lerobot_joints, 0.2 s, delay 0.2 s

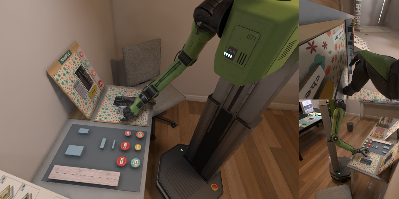R joints -28 27 79 20 -35, 357 -371 16, 69 -48 -55, 65 74 16, 47, tips 8 4 124, 15 89 126, 7 43 74, -10 40 66. Torso joints 855. Base. Camera 614 218 761, -43 -57 -69, -82 57 4
{"j1.pos": -27.7, "j2.pos": 27.2, "j3.pos": 78.6, "j4.pos": 19.8, "j5.pos": -35.2, "grip.pos": 49, "thumb_x.pos": 7.7, "thumb_y.pos": 3.8, "thumb_z.pos": 123.7, "index_x.pos": 15.1, "index_y.pos": 89.0, "index_z.pos": 125.6, "middle_x.pos": 6.6, "middle_y.pos": 43.4, "middle_z.pos": 74.2, "ring_x.pos": -9.7, "ring_y.pos": 40.4, "ring_z.pos": 65.5, "t1.pos": 855.1, "forward.pos": 0.0, "left.pos": 0.0, "turn_left.pos": 0.0}

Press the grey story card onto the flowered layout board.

{"j1.pos": -25.0, "j2.pos": 26.0, "j3.pos": 83.0, "j4.pos": 13.5, "j5.pos": -36.4, "grip.pos": 50, "thumb_x.pos": 23.2, "thumb_y.pos": 3.5, "thumb_z.pos": 124.9, "index_x.pos": 15.1, "index_y.pos": 89.2, "index_z.pos": 125.6, "middle_x.pos": 6.6, "middle_y.pos": 43.5, "middle_z.pos": 73.7, "ring_x.pos": -9.7, "ring_y.pos": 40.7, "ring_z.pos": 64.8, "t1.pos": 854.7, "forward.pos": 0.0, "left.pos": 0.0, "turn_left.pos": 0.0}
